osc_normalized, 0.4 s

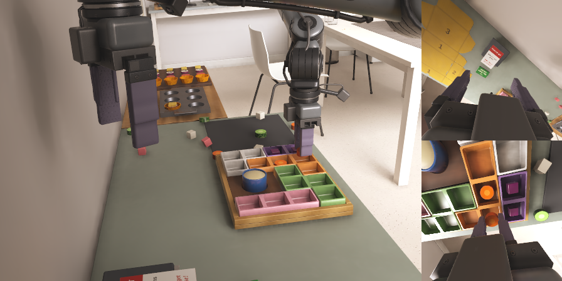R -68 -128 65, 0 0 -100, -26 -96 0, 29. L 394 187 337, 5 4 -100, 22 -98 -3, 94. Base. Camera 462 658 517, -32 -86 -41, -93 37 -7

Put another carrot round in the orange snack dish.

[-0.001, -0.003, -0.055, 0.000, 0.000, 0.000, 0.40, 0.000, 0.000, 0.000, 0.000, 0.000, 0.000, -1.00, 0.000, 0.000, 0.000]
